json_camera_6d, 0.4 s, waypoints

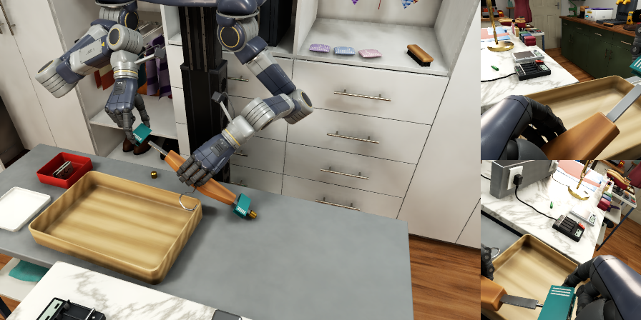R -264 -74 935, 22 82 53, -24 57 -78, 41, tips 16 8 125, 15 83 125, 6 45 63, -10 43 56, -22 41 51. L -140 26 950, -61 51 61, 44 -43 79, 40, tips 16 -19 124, 21 -73 125, 4 -74 125, -12 -73 121, -28 -69 109. Base. Camera 743, 0 -79 -61
{"right": {"position": [-0.264, -0.074, 0.935], "rotation": [0.947, -0.043, -0.320, -0.239, 0.573, -0.784], "gripper": 0.041, "thumb": [0.016, 0.008, 0.125], "index": [0.015, 0.083, 0.125], "middle": [0.006, 0.045, 0.063], "ring": [-0.010, 0.043, 0.056], "little": [-0.022, 0.041, 0.051]}, "left": {"position": [-0.140, 0.026, 0.950], "rotation": [-0.662, -0.748, -0.038, 0.439, -0.429, 0.789], "gripper": 0.040, "thumb": [0.016, -0.019, 0.124], "index": [0.021, -0.073, 0.125], "middle": [0.004, -0.074, 0.125], "ring": [-0.012, -0.073, 0.121], "little": [-0.028, -0.069, 0.109]}, "base": [0.000, 0.000, 0.000]}

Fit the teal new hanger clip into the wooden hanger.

{"right": {"position": [-0.263, -0.074, 0.935], "rotation": [0.940, -0.062, -0.334, -0.239, 0.579, -0.780], "gripper": 0.026, "thumb": [0.018, 0.035, 0.121], "index": [0.017, 0.060, 0.122], "middle": [0.006, 0.045, 0.063], "ring": [-0.010, 0.043, 0.056], "little": [-0.021, 0.041, 0.051]}, "left": {"position": [-0.140, 0.026, 0.950], "rotation": [-0.663, -0.748, -0.038, 0.439, -0.429, 0.789], "gripper": 0.025, "thumb": [0.017, -0.058, 0.110], "index": [0.020, -0.052, 0.119], "middle": [0.005, -0.061, 0.121], "ring": [-0.012, -0.068, 0.120], "little": [-0.028, -0.068, 0.109]}, "base": [0.000, 0.000, 0.000]}
